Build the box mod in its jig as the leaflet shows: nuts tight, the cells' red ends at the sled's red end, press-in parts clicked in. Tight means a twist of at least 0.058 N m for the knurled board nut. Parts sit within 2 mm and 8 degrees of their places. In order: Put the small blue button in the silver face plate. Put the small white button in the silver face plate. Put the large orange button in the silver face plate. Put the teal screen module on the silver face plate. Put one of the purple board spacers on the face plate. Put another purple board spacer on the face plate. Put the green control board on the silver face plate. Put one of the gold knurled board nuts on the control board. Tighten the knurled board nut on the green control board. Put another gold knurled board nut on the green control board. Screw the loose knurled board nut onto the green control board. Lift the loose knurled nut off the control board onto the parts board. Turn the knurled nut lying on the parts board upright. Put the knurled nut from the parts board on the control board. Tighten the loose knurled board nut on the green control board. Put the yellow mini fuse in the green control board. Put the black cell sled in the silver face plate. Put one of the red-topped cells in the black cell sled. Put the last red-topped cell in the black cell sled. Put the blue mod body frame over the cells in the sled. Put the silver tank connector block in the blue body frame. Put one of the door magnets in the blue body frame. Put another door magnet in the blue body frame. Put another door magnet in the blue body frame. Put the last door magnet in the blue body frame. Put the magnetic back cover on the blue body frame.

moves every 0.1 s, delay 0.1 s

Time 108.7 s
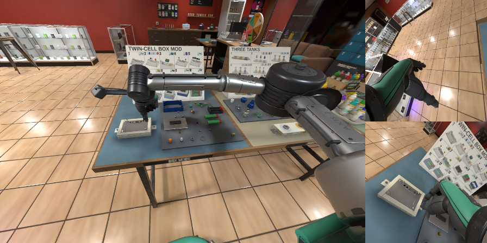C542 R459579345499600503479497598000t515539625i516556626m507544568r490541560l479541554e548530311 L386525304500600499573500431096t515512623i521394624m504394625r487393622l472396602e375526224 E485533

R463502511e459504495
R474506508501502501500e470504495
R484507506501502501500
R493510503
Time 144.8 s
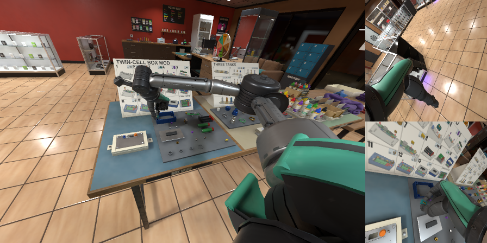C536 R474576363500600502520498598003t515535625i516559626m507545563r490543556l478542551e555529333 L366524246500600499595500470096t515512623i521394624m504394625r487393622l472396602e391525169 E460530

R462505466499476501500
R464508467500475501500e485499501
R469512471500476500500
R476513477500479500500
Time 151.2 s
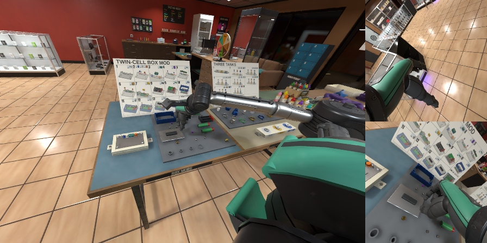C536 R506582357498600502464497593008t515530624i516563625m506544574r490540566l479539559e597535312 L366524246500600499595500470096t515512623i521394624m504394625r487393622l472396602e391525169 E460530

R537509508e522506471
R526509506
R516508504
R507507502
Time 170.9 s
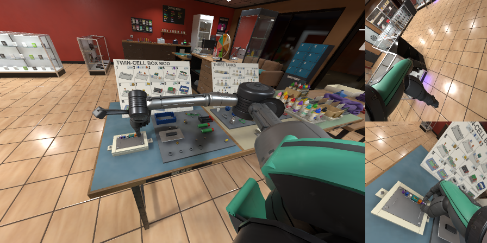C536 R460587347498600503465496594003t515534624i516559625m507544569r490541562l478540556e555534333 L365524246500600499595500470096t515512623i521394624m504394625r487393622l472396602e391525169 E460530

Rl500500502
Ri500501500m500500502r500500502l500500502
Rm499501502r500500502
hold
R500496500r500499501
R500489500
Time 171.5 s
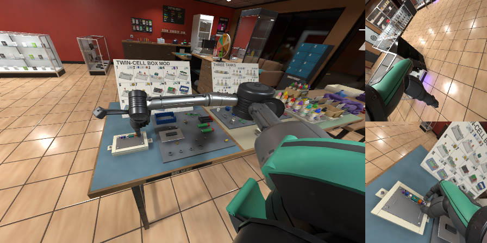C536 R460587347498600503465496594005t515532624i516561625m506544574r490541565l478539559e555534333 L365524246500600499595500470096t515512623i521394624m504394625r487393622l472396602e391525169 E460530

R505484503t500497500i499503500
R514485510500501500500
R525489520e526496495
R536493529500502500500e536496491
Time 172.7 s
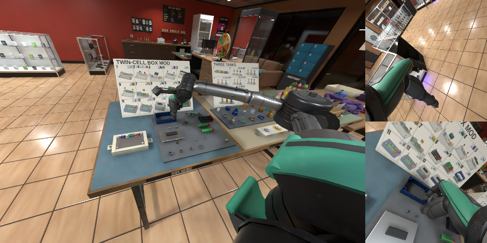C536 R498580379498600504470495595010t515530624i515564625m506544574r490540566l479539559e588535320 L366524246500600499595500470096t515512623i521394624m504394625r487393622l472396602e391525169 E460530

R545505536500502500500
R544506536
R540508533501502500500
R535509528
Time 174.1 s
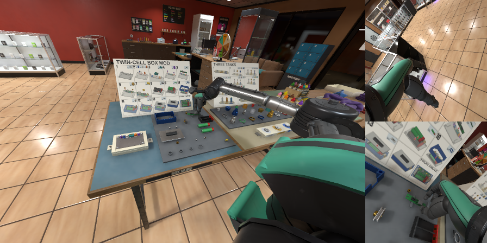C536 R527587404498600505474494596010t515530624i515564625m506544574r490540566l479539559e593536315 L366524246500600499595500470096t515512623i521394624m504394625r487393622l472396602e391525169 E460530

R498504500
R497509501t500501500i500499500
R498511501500499500500t500503500i500498500
R500509501t500501500i500500501
R500505500t500503500i500499500
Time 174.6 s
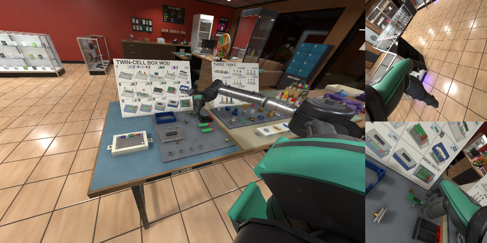C536 R526590404498600505473494596007t515531624i516563625m506544574r490540566l479539559e593536316 L365524246500600499595500470096t515512623i521394624m504394625r487393622l472396602e391525169 E460530

Rt500499500i499500500
hold
Rt500502500i500498500
Rt500504500i500496500
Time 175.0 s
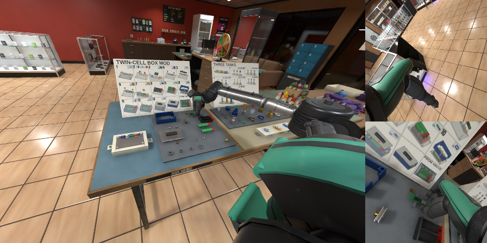C536 R526591404498600505473494596007t515531624i515563625m506544574r490540566l479539559e592536316 L365524246500600499595500470096t515512623i521394624m504394625r487393622l472396602e391525169 E460530

hold
Rt501505500i501495500
Rt500501500i500499500
Rt501505498i501495498m500500499r500500499
Rt501507498i501494498m500500497r500500497l501501498
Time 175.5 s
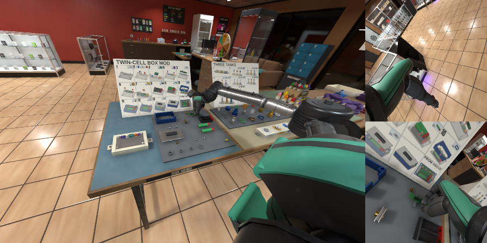C536 R526591404498600505473494596003t515534624i516559625m506544574r490540566l479539559e593536316 L366524246500600499595500470096t515512623i521394624m504394625r487393622l472396602e391525169 E460530

Rt501508498i501493498
Rm500500497r500500497l501500497
Rm500500497r500500497l500500498
Rm500500497r500501498l500500498
hold
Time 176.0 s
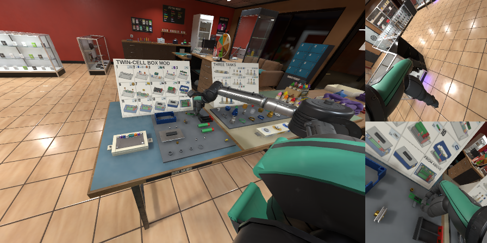C536 R526591404498600505473494596001t515535624i516559625m506544570r490540561l479539556e593536316 L366524246500600499595500470096t515512623i521394624m504394625r487393622l472396602e391525169 E460530

R500497500
R499493500500499500500m500500499r500501499l500501499
R494489496500493500500
R488488491500486500500t501509497i501491497m500500498r499501498l500501499
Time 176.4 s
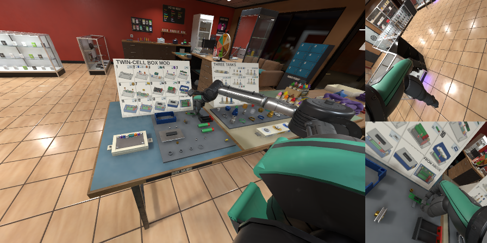C536 R525589403498600505469495595001t515535624i516558625m506544568r490541560l479540554e593536316 L366524246500600499595500470096t515512623i521394624m504394625r487393622l472396602e391525169 E460530

R481488485500477500500
R475490481500470501500t502511496i502489496m500500497r500501498l500501498
R472492479500467501500
R472493479500467500500t501511497m500500497r500501498l500501498
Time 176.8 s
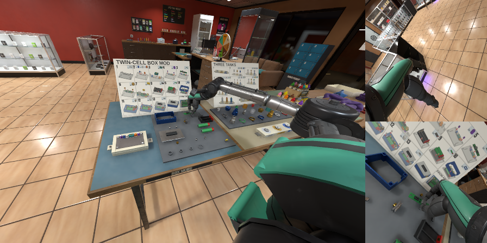C536 R518585397496600504440494580001t515536624i516558625m506545566r490542558l478541553e593536315 L366524246500600499595500470096t515512623i521394624m504394625r487393622l472396602e391525169 E460530

R472494479500467500500
R472494479499466500500
R472495479499466500500e485497513
R472496479499466501500e483496513
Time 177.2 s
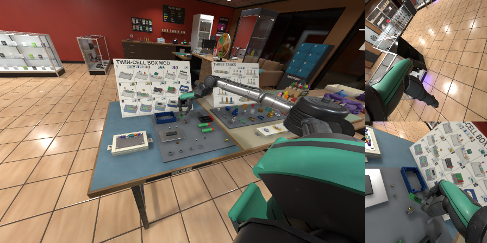C536 R506583388495600502410495544001t515535624i516558625m506545563r490543557l478542552e590536318 L366524246500600499595500470096t515512623i521394624m504394625r487393622l472396602e391525169 E460530

R472495479500467501500e479497515
R472496479499467500500e475500516
R472496479499467500500e473499516
R472497479500467500500e470499516
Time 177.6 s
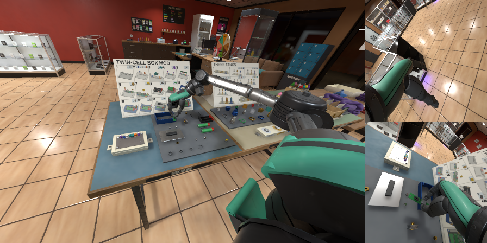C536 R493581378494600499401494491001t515535624i516558625m506545563r490543557l478542552e579534325 L366524246500600499595500470096t515512623i521394624m504394625r487393622l472396602e391525169 E460530

R472497479500467500500e466499516
R471496479500467500500
R472497479499467500500
R472498479499467500500
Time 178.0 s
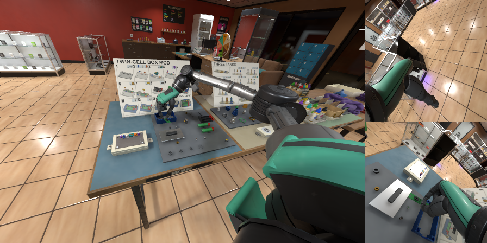C536 R483580370495600497413494452001t515535624i516558625m506545563r490543557l478542552e568534330 L366524246500600499595500470096t515512623i521394624m504394625r487393622l472396602e391525169 E460530

R472498479500467500500
R472499479500467500500
R472498479500467500500e450497503
R472498479500467500500e448495499
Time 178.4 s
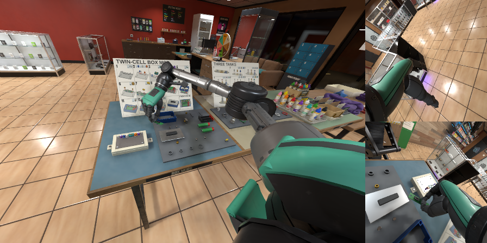C536 R470579360497600495450494414001t515535624i516558625m506545563r490543557l478542552e545534333 L366524246500600499595500470096t515512623i521394624m504394625r487393622l472396602e391525169 E460530

R472498479500467500500
R472500478500468499500
R472501478500468499500
R473501479500468500500
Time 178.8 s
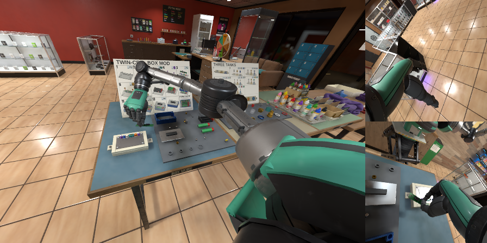C536 R459579351500600494495494400001t515535624i516558625m506545563r490543557l478542552e522534330 L365524246500600499595500470096t515512623i521394624m504394625r487393622l472396602e391525169 E460530

R477502483500473500500e452494480
R483503486500480500500e462486482
R487502489501484499500e468484481
R490503492501487500500e472488482
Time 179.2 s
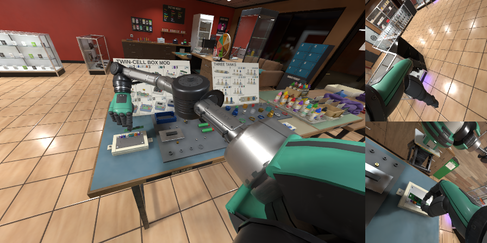C536 R452580345501600494524493403001t515535624i516558625m506545563r490543557l478542552e508531324 L366524246500600499595500470096t515512623i521394624m504394625r487393622l472396602e391525169 E460530

R492503495501491500500e478494484
Re488497491
R499501500500499500500
hold
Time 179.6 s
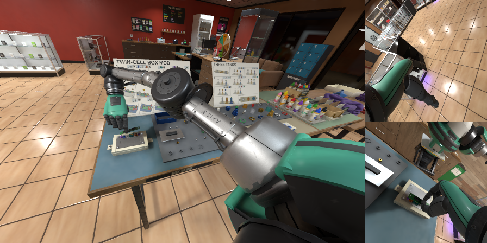C536 R449581343502600495535494406001t515535624i516558625m506545563r490543557l478542552e500528317 L366524246500600499595500470096t515512623i521394624m504394625r487393622l472396602e391525169 E460530

Rt502511496m500501499r500501499l500500499
hold
hold
hold
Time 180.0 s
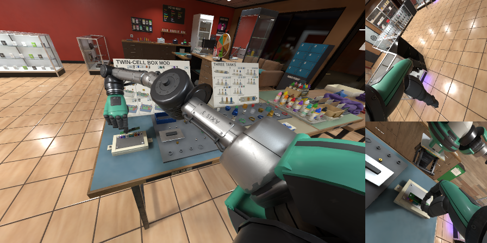C536 R449581343502600495535494406001t515536624i516558625m506545563r490544556l478542551e499528317 L366524246500600499595500470096t515512623i521394624m504394625r487393622l472396602e391525169 E460530

hold
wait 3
R501500500500500501500
R501502499501499504500
R501502497502499505500
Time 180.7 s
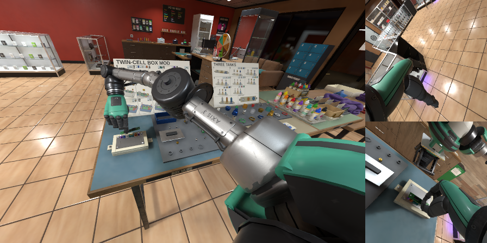C536 R449582343500600495535496407001t515536624i516558625m506546563r490544556l478542551e501527318 L365524246500600499595500470096t515512623i521394624m504394625r487393622l472396602e391525169 E460530

R501501497502500504500
R500501499e508499505
Re503505503
R500502500
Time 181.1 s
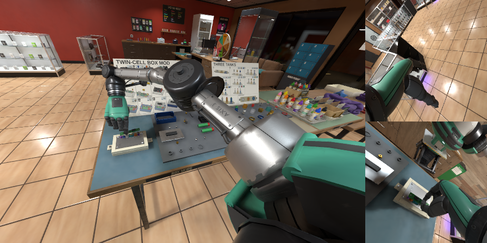C536 R449583343496600497535498406001t515536624i516558625m506546563r490544556l478542551e505525321 L365524246500600499595500470096t515512623i521394624m504394625r487393622l472396602e391525169 E460530

R500502500
R501502500
R500502499e502505501
R500502499e503506502
